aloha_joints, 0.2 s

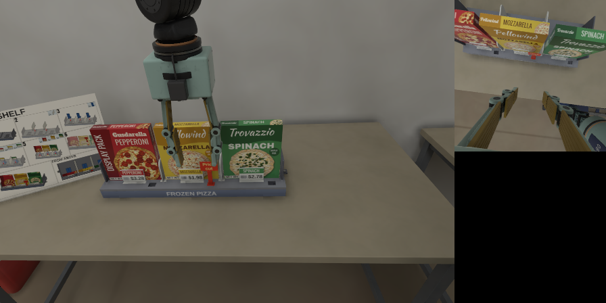R joints 30 27 108 -1 45 59, 631 -358 261, -1 -2 -100, -100 -2 1, 72. Torso joints 130. Base. Camera 494 153 625, 10 -82 -57, -100 -8 -6
[0.528, 0.467, 1.884, -0.026, 0.789, 1.038, 0.41, 0.130, 0.000, 0.000, 0.000]

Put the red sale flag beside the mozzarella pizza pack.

[0.530, 0.471, 1.875, -0.011, 0.807, 1.025, 0.41, 0.130, 0.000, 0.000, 0.000]
